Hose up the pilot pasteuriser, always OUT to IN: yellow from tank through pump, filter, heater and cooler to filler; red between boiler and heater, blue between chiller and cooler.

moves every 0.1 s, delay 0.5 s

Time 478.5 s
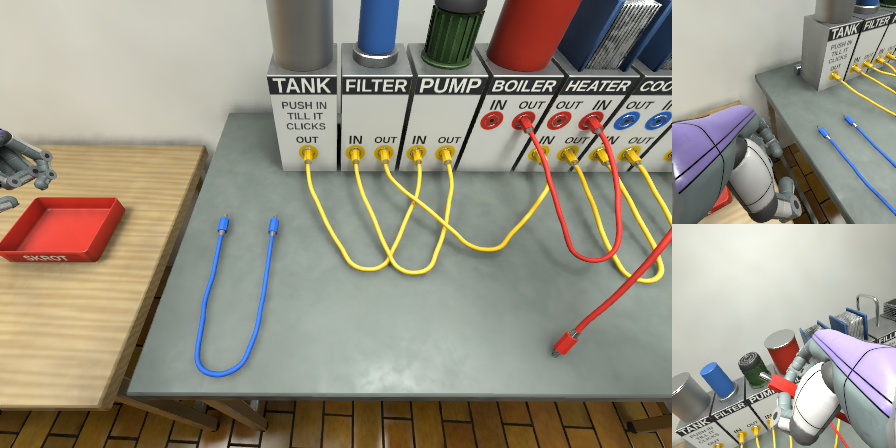C552 R582514321436562546558500581002t518535605i519560607m507544563r490543556e628526221 L402577317542587474482479404016t517475606i517431608m506457574r490460566e379549236 E500552

R525539531487522492500
R524542533487521493500
R521545533488520495500
R518547532490518496500e486504546
R516550532491516497500
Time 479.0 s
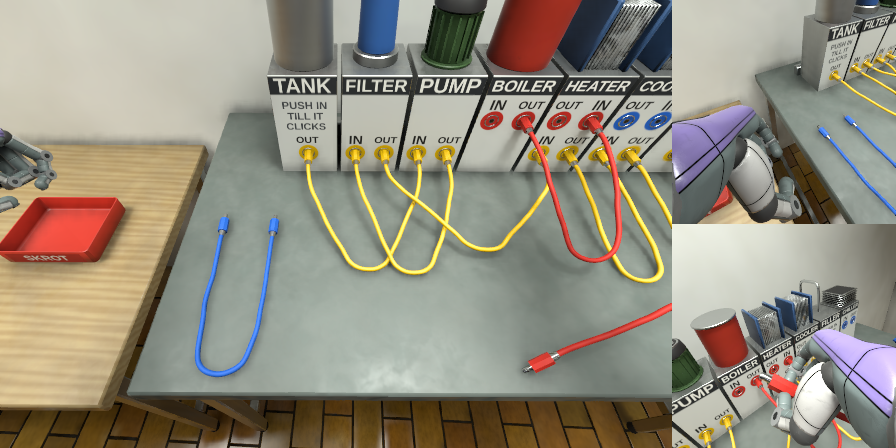C552 R591543328466578552584500555002t518535605i519560607m507544563r490543556e628526232 L402577318541587474482479404016t517475606i517431608m506457574r490460566e379549236 E500552

R514549533493514498500
R513550535493513499500
R512547538494511500500
R508537538496507500500
R504528538e471509535
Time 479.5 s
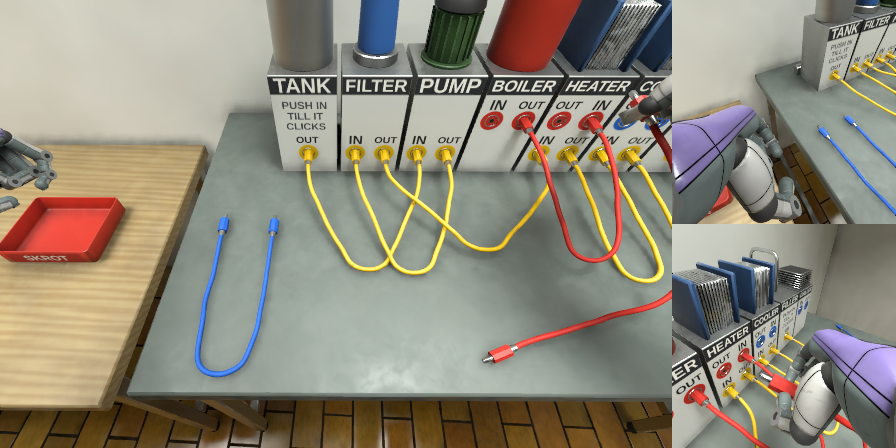C552 R603568345491591542598500522002t518535605i519560607m507544563r490543556e621528257 L402577318541587474482479404016t517475606i517431608m506457574r490460566e379549236 E500552

R501516532t502524484m500501500r500501500
R500509525500499500500
R500505515
hold
hold
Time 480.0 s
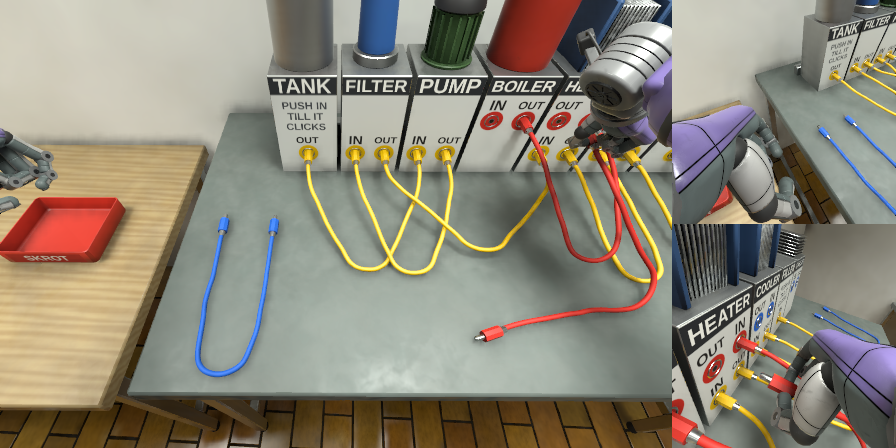C552 R610591364499594533600500503002t518535605i519560607m507544563r490543556e607535278 L402577318541587474482479404016t517475606i517431608m506457574r490460566e379549236 E500552

hold
hold
R500502505499505500500
R501503509498510501500
R500502507498508501500
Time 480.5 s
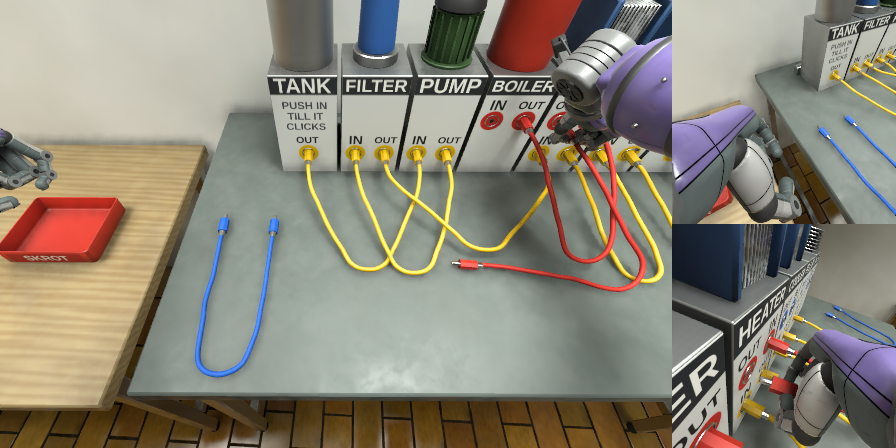C552 R610595372499595533600500504002t515536605i519560607m507545563r490544556e602537283 L402577318542587474482479404016t517475606i517431608m506457574r490460566e379549236 E500552

hold
R500500500
hold
Rt507523484
hold
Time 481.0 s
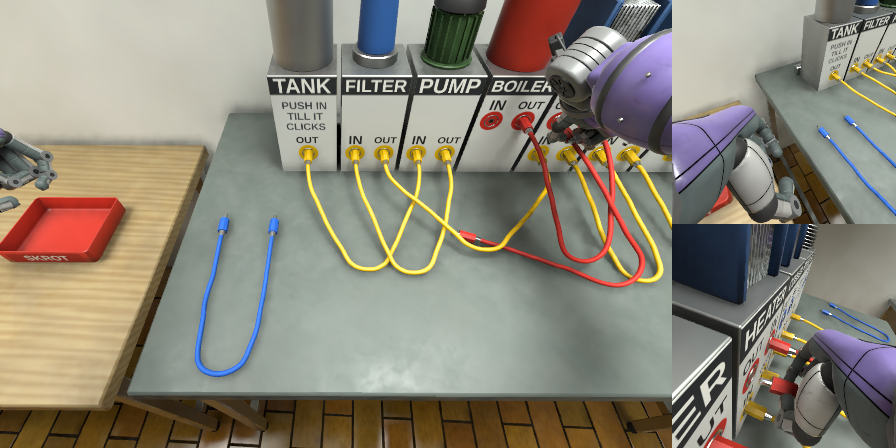C552 R610596375501595531600501495002t514536605i519560607m507545563r490544556e596538287 L402577318542587474482479404016t517475606i517431608m506457574r490460566e379549236 E500552

R500499501502502500500
R500499501503504500500
R500500503503502500500
R500500505503499500500
R499499505504498500500
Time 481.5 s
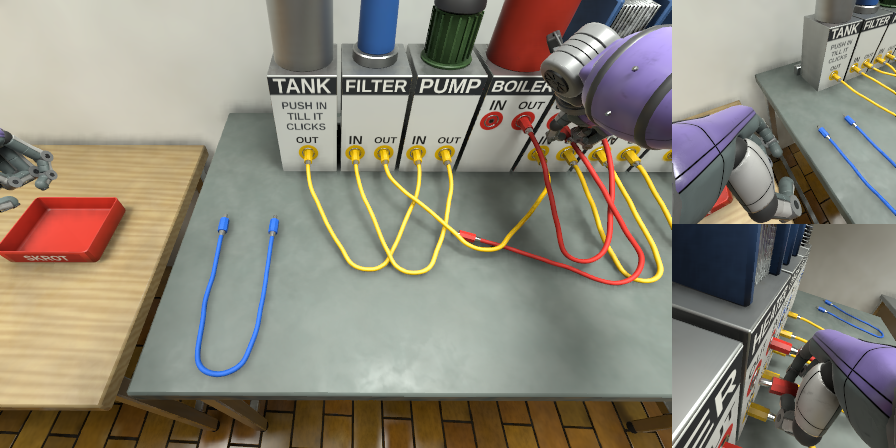C552 R610596375501595531600501494002t515536605i519559607m507545563r490544556e595538288 L402577318542587474482479404016t517475606i517431608m506457574r490460566e379549236 E500552

R499498505504498500500
hold
hold
hold
R497498506503497500500
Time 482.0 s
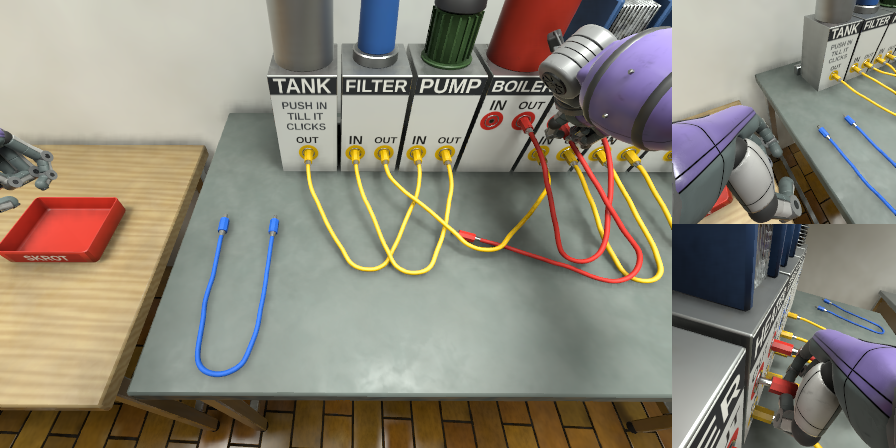C552 R610596377502593536600501492002t515535605i519559607m507545563r490544556e596538287 L402577318542587474482479404016t517475606i517431608m506457574r490460566e379549236 E500552

R496498509506496500500
R494498510505497500500
R492498511503497500500
R490497514
R489496516
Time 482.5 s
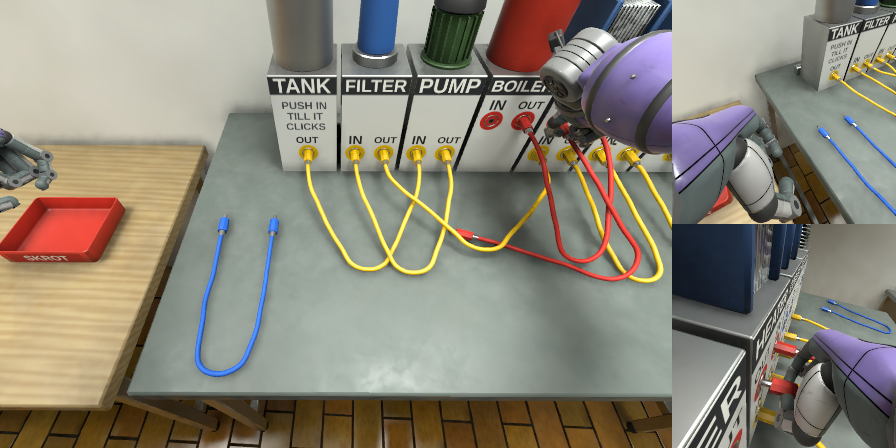C552 R610595378501592539600501494002t515536605i519560607m507545563r490544556e597539287 L402577318542587474482479404016t517475606i517431608m506457574r490460566e379549236 E500552

R489496518
R490498516t507524484i506474482
R490498515
hold
hold
